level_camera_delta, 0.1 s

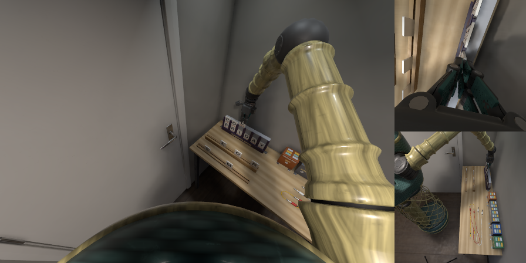R 327 721 752, 0 100 0, 67 0 74, 4. Base. Head 2 48. Camera 1691, 0 74 67, 100 0 0

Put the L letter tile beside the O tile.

R499515500500500500496 B500500500
